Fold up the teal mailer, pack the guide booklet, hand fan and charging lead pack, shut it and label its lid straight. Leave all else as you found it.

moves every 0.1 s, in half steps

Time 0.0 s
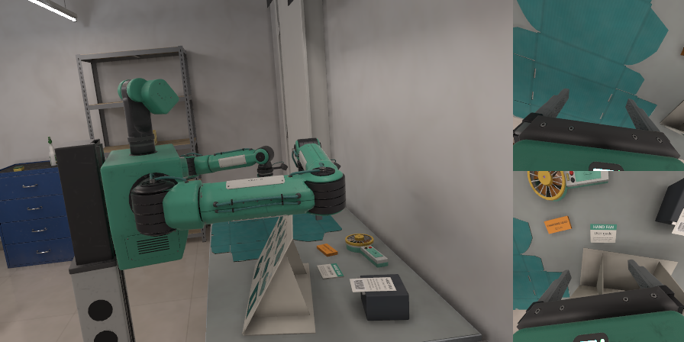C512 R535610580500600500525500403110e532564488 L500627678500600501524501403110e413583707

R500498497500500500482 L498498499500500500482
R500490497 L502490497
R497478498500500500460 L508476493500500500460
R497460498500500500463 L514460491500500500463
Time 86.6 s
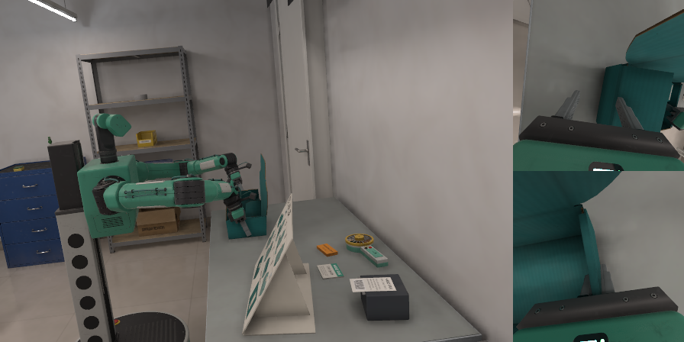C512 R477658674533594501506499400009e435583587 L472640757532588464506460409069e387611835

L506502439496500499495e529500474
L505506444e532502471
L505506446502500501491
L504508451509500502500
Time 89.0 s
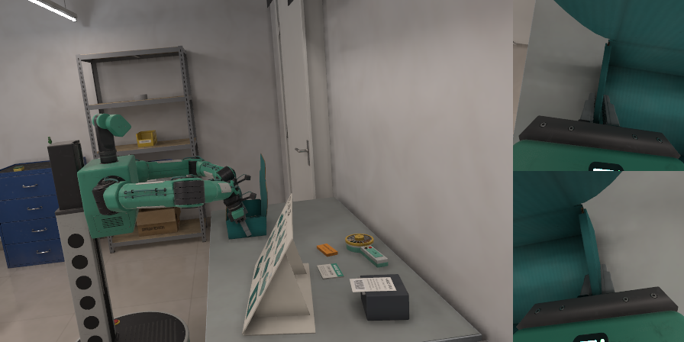C512 R477658674533594501506499400009e435583587 L473654744537592513506512401014e406604816

L502506494493498500500
L502506494490498500500
L501506496493498500500
hold
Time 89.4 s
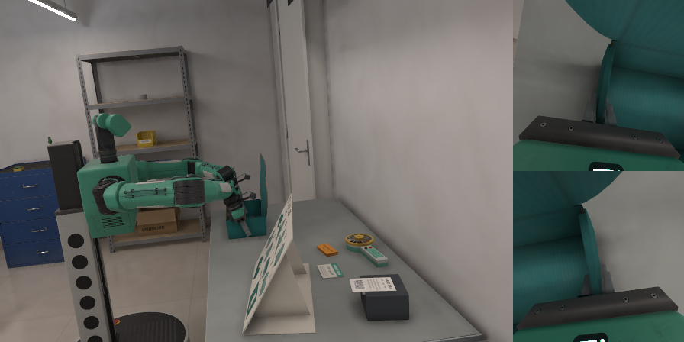C512 R477658674533594501506499400009e435583587 L473654744537593504506501400008e403606819

hold
L502504497502500501497
L502508497
L501514498
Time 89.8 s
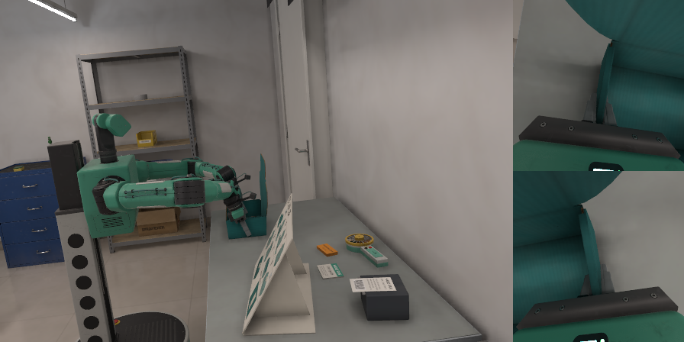C512 R477658674533594501506499400009e435583587 L473654744537593504506502400008e403606819

L501520498502500501506
L501526498
L501532498
L501536498
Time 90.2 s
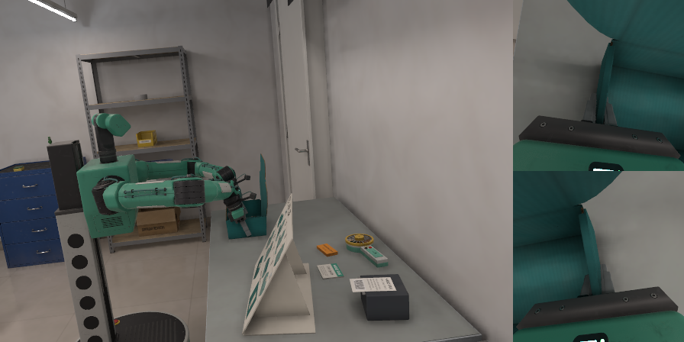C512 R477658674533594501506499400009e435583587 L473655744538592504506502400009e403607819

L501536498500500503506
L501538498
L501542498
L503544500
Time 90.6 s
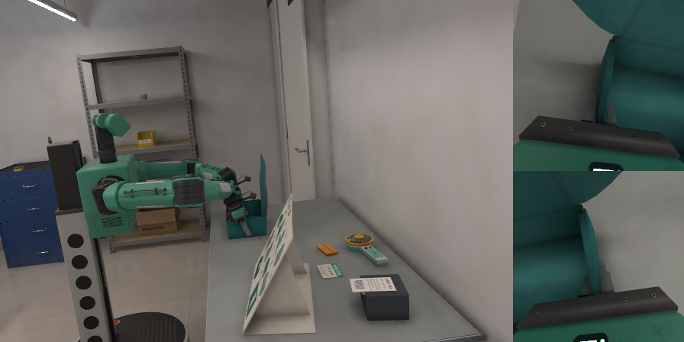C512 R477658674533594501506499400009e435583588 L473656744537593504506501400009e403608819

L503544500
L503544500
L503544500
hold
